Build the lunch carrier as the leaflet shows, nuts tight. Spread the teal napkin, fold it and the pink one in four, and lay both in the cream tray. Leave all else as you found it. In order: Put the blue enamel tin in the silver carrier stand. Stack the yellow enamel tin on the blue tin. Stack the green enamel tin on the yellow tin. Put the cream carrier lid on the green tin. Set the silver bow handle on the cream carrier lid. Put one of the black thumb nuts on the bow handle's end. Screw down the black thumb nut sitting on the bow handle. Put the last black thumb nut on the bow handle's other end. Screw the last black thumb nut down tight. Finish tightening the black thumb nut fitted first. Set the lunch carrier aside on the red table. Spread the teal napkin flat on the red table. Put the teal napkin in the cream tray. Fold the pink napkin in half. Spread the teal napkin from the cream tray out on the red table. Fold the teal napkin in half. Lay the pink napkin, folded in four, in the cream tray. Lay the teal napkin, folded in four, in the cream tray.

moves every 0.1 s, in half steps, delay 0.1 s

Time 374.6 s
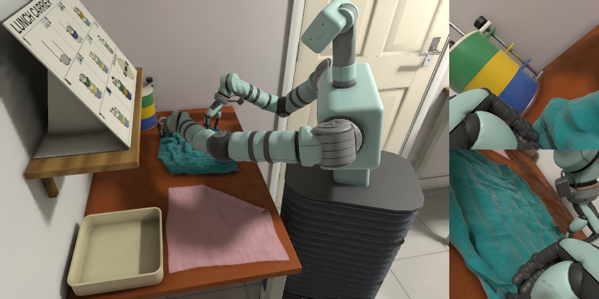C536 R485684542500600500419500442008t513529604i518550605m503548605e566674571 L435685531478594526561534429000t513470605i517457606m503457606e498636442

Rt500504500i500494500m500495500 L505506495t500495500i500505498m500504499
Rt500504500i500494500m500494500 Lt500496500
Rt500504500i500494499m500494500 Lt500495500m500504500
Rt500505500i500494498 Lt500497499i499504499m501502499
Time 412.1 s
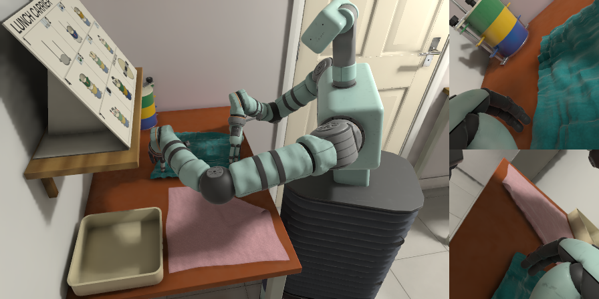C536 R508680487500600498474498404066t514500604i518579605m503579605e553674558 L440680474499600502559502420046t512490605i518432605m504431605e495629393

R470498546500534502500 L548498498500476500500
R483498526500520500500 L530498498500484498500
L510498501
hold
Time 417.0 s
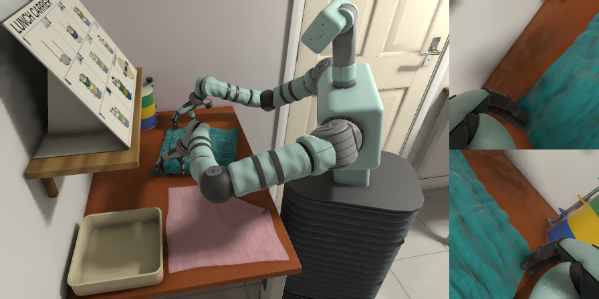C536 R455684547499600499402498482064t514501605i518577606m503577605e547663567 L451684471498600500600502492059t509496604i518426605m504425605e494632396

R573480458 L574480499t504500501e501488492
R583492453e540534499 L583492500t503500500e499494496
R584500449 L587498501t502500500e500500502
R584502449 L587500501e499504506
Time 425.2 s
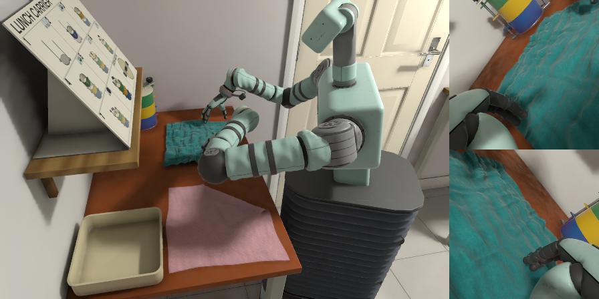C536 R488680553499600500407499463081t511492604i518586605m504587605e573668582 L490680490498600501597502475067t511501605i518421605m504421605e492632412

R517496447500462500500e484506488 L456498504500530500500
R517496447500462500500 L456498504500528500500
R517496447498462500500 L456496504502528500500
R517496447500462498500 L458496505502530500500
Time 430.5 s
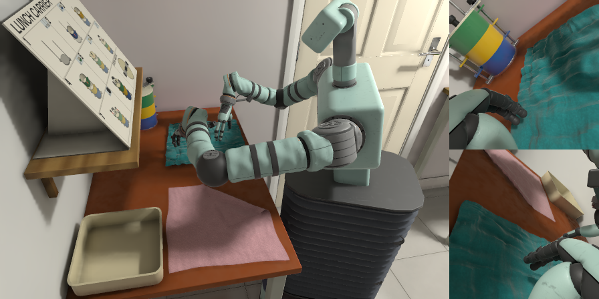C536 R497678525500600498452499412081t513490603i518588605m503589605e563667577 L460678496500600500570500429072t512503604i518419605m503418606e492628406

R461494541502536500500 L534496500500468500500
R461494539502536502500 L534494502500468500500
R461496539502536502500 L534494502500468500500
R461494539500538502500e489500493 L534492500500468500500
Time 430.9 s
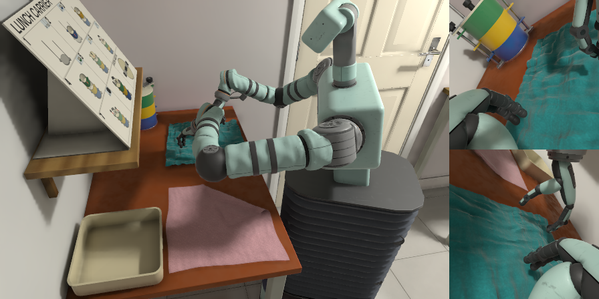C536 R487678534500600499430500428081t513490603i518588605m503589605e562666578 L468678496500600500586500448072t512503604i518419605m503418606e491626409

R461494539502538500500e487500492 L534494500500470500500
R463494539502536500500 L534496500500470500500
R464494537502534502500 L532494500500470500500
R468494532502530502500 L530494500500472498500
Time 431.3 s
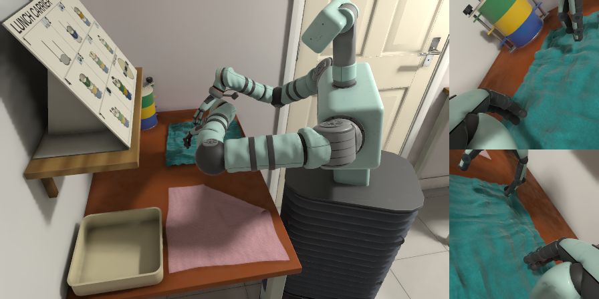C536 R478677543500600500413500451081t513490603i518588605m503589605e560665577 L474677497499600500595501470072t512503604i518419605m503418606e491625414

R475494525500522500500 L524496499500478498500
R484496516500516500500 L516496500500486500500
L508496499
hold
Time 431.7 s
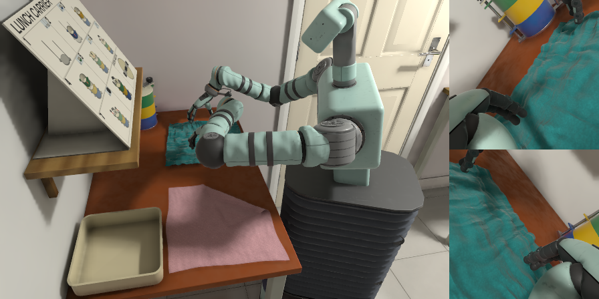C536 R473677548501600499406500465081t513490603i518588605m503589605e558664577 L479677497500600500599500483072t512503604i518419605m503418606e491623419

R502496498
hold
R502498498500502502500t500507501i500497501m500497500 Lt500495500i500504500m500502499
R502500498500506502500t500512501i500492501m500492500 L506500499t500490500i500509500m500508499
R502504498500510502500t500515501i500488501m500488500 L508506499t500486500i500513500m500512499
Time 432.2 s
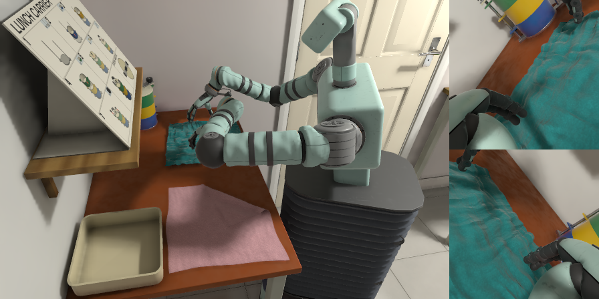C536 R473677548500600500406500465081t513491604i518588605m503589605e558664577 L479677497500600500599500483070t512502604i518420605m503419605e491623419

R503508496500516502500t500512500m500488500 L510510497500502502500t500488500i500512500m500512500
R503510496500518502500t500512500m500488500 L510512497501504504500t500494500i500506500m500505500
R503510496500516502500t500506500i500495499m500488500 L508510499t500496500i500503500m500505500
R503506496500512502500t500506500i500491499m500495500 L508506499500502500500i500502500m500500501
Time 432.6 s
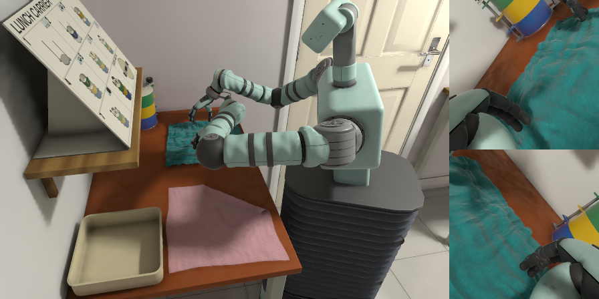C536 R473679548499600500403499476056t513507605i517575606m503575605e559666576 L480679497498600500598502482044t512489604i518433605m503431605e491625419

Ri500491500m500495500 Lt501494500i499504500m500502500
Rt500504500i500502500m500499500 Lt501500500i499500500m500500501
Rt500508499i500501500m500497499 Lt500496500i500503500m500503500
Rt500499500i500499500m500499500 Lt500502500i500499500m500502500
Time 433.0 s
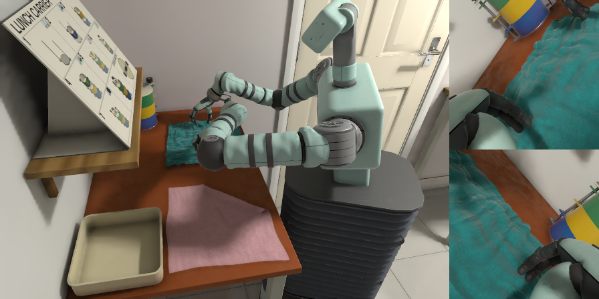C536 R473680548498600500402498481043t513512605i517568606m503568605e560667575 L481680497498600500598502481039t513485604i517436605m504432605e491626419

Rt500502500i500493500m500499500
Rt500497501i500499500m500499501 Li500498500
Rt500498500i500498500m500499500
Rt500498500
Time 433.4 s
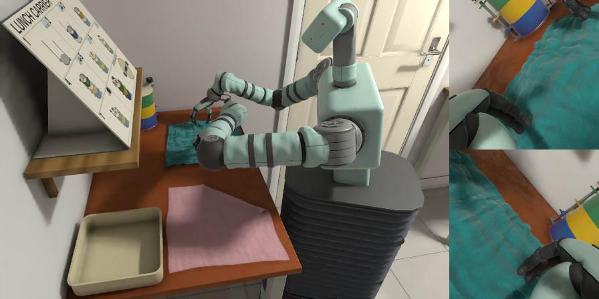C536 R473680548498600500402498481040t513514605i517567606m504566605e560667575 L481680497498600500598502481040t513487604i518435605m504434605e491626419

hold
hold
R504508498 L502508498500500502500
R504520498 L502520498
R502522498 L502522498
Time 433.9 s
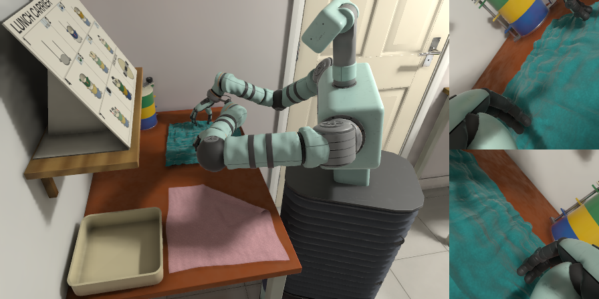C536 R474681547498600500402498481040t513513605i517566606m504566605e561668575 L481681497498600500598502481040t513487604i518434605m504434605e491626419

R502516498500502500500 L502518498
R502512498 L502514500
R502510500 L502512500
R502504500 L502506498
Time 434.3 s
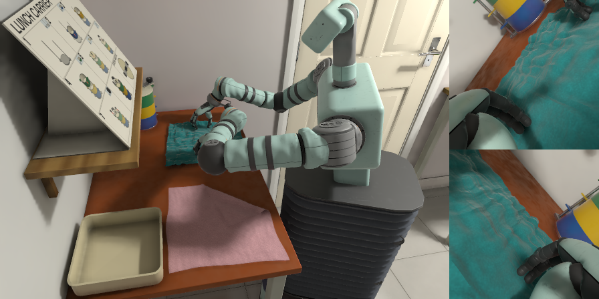C536 R474686547498600500402498482041t513513605i517566606m504566605e562670574 L481686497498600500598502481040t513487604i518434605m504434605e492630420

Re497506492
hold
Lt500501501
Rt500502500i500496500m500497500 Lt500498501i500503500m500503500
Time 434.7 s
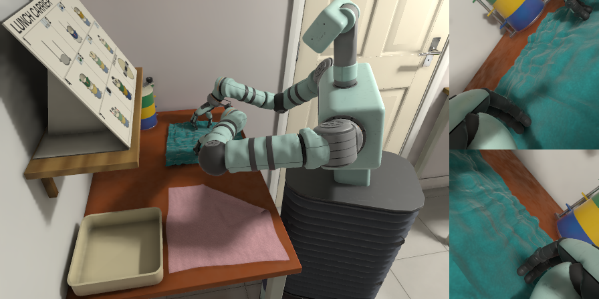C536 R474686547498600500402498481040t513513604i517566606m504566605e562670573 L481686497498600500598502481040t513487604i518434605m504434605e492630420

Rt500505500i500494500m500495500 Lt500495501i500505500m500505500
Lm500505500
Ri500494500m500495500 Lt500495500i500505500m500505500
Rt500504500i500494500m500495500 Lt500494500i500505500m500505500
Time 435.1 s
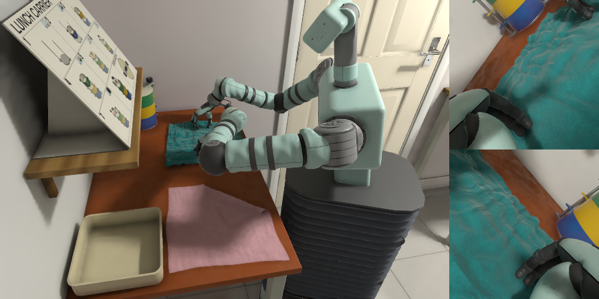C536 R474686547498600500402498481033t513515604i517560606m504561605e562670573 L481686497498600500598502481034t513485605i518439605m504439605e492630420

Rt500504500i500494500m500495500 Lm500505500
Rt500504500i500493500m500495500 Lt500494500i500505500m500505500
Rt500505500i500493500m500495500 Lt500494499i500505500m500505500
Rt500505500i500493499m500495500 Lt500493499i500505500m500505500
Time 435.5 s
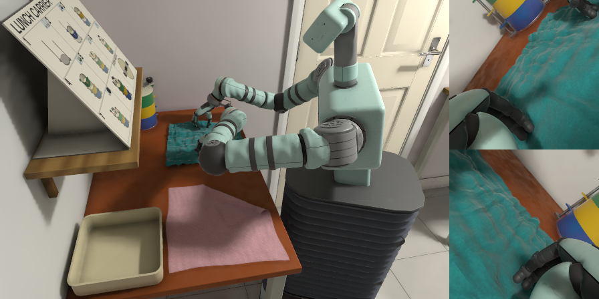C536 R474686547498600500402498481024t513518604i517553606m504556605e562670573 L481686497498600500598502481025t512482605i518444605m504445605e492630420

Rt500505500i500493499m500495500 Lt500493500i500505500m500505500
Rt500506500i500493499m500495500 Li500505500m500505500
Rt500506500m500495500 Lt501496500i500505500m500505500
Rt500506500i500495500m500495500 Lt501494500i500505500m500505500
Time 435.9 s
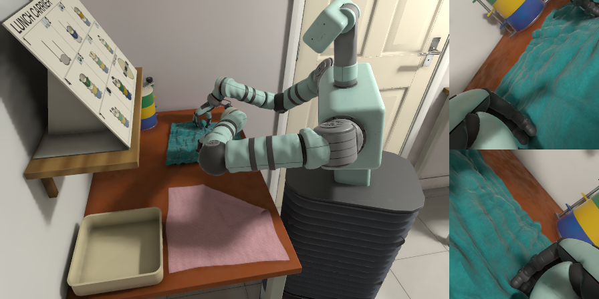C536 R474686547498600500402498481013t513522605i517546605m504550605e562670573 L481686497498600500598502481014t512476605i518450605m504450605e492630420

Rt500506500i500496500m500495500 Lt501494500i500505500m500505500
Rt500506500i500496500m500495500 Lt501494500i500505500m500505500
Rt500506500i500495499m500495500 Lt500494500i500506500m500505500
Rt500507500m500495500 Lt500494500i500506499m500506500
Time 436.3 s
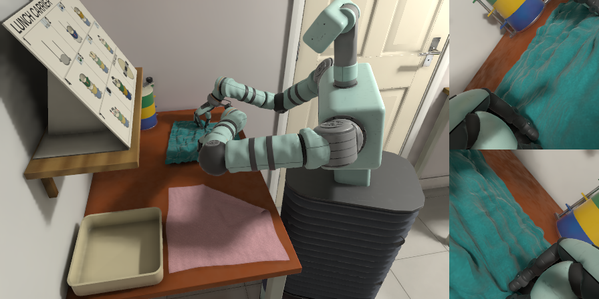C536 R474686547498600500402498481004t512527605i518542605m504544606e562670573 L481686497498600500598502481003t512471605i518455606m504456606e492630420

Rt500507500m500494500 Lt500494500i500506499m500505500
Rt500505498m500499499 Lt500494500
Rt501511497i499494498m500497498 Lt500492499
Rt501512496i499493497m500496497 Lt501491499
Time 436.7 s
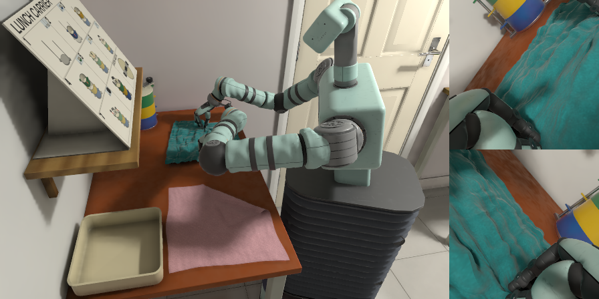C536 R474686547498600500402498481000t513529606i518541605m503541606e562670573 L481686497498600500598502481000t512468606i518460605m504461606e492630420

Rm500496498 Lt501492498i499501500m500503499
Lt502489496i499504498m500504498
Lt501488497i499507498
hold
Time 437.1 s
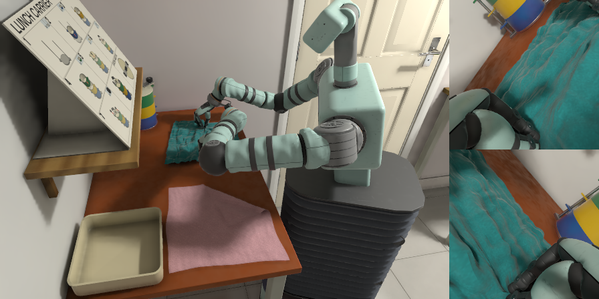C536 R474686547498600500402498481000t512528606i517539604m503541605e562670573 L481686497498600500598502481000t512464605i518458605m503462606e492630420

hold
hold
R500488500 L500488498
R500472500 L500472498500502500500
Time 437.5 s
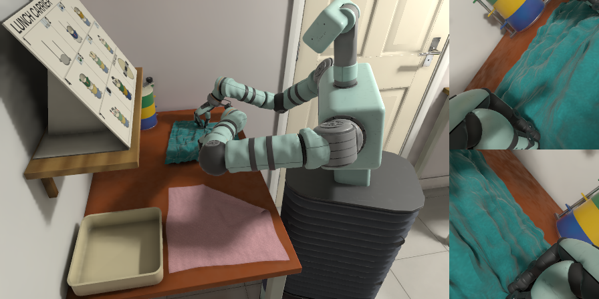C536 R474686547498600500402498482000t512528606i517539604m503541605e562670573 L481686497498600500598502481000t512463605i518458606m503462605e492630420

R502456498 L502456500
R504448498 L504448498500502500500
R504454498 L504454498
R502466498 L504466499t501500499i499501500m500496500
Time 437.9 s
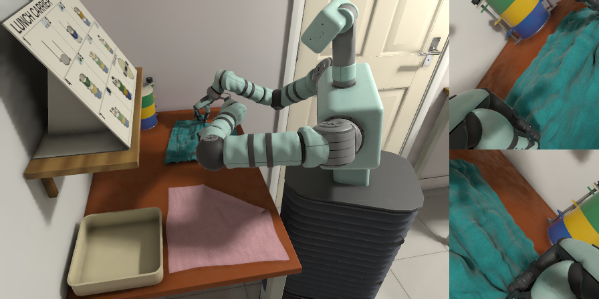C536 R474677548498600500402498482000t512528606i517539604m503541605e559667575 L481677497498600500598502479000t512463605i518458606m503462605e491625419

R502480498 L502480500
hold
Lt500498499
Lt500496499i500503499
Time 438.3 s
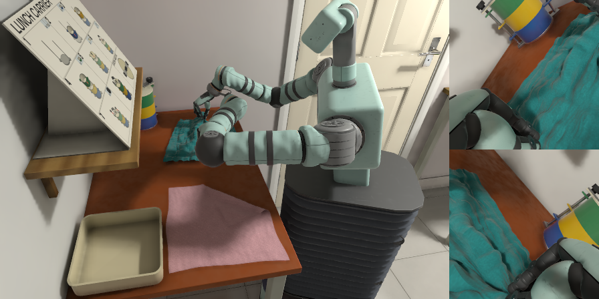C536 R474674547498600500402498481000t512528606i517539604m503541605e558665576 L481674497498600500598502479000t512465605i518457606m503459605e490622419

hold
hold
L502498498
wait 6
L496504502t501499500i500501500m500499500
L493510505t501509501i500491502m500489501
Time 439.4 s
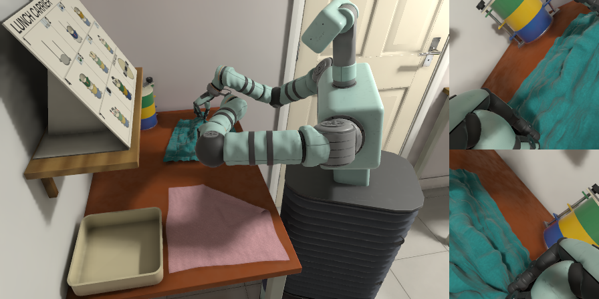C536 R474674547498600500402498481000t512528606i517539604m503541605e558665576 L481674497498600500598502479000t512464605i518457606m503458606e490622419

L491514507t501521500i500479501m499476502
L491514509t500524499i500478500m500475500
L491514507i499481498
R502496500 L491514507500498502500t500511499m501492498
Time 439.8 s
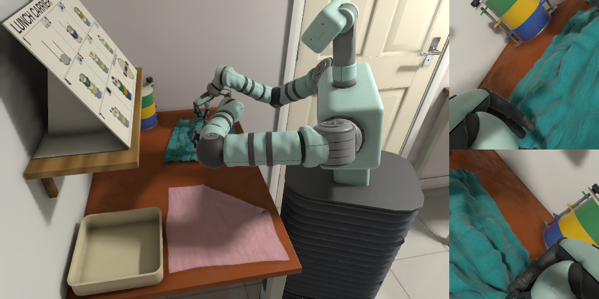C536 R474674547498600500402498482000t512528606i517539604m503541605e558665576 L478678499498600500598502479033t513483605i518439607m503436607e491625420

L491512507i500495499
L493510507
L496506502
hold
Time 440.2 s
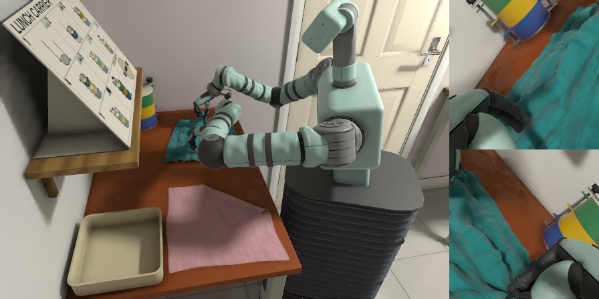C536 R474674548498600500402498482000t512528606i517539604m503541605e558665576 L476681501497600500598503480046t513490605i518432606m503432605e491627422

hold
hold
L502506498500496498500
L502516498501494496500
L502518500
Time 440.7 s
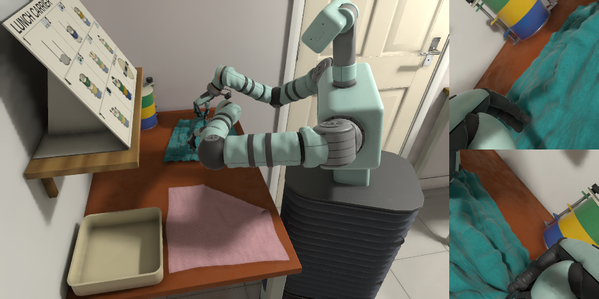C536 R474674548498600500402498482000t512528606i517539604m503541605e558665576 L476682501498600499598502481046t513490605i518432606m503432605e491628423

L502514500
L502512498500498500500
L502510498
L502504498500500500500
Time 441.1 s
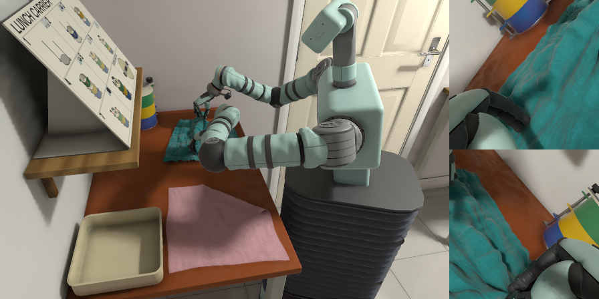C536 R474674548498600500402498482000t512528606i517539605m503541605e558665576 L476686501499600500599501483046t513490605i518432606m503432605e492630423

hold
R500498498
hold
hold
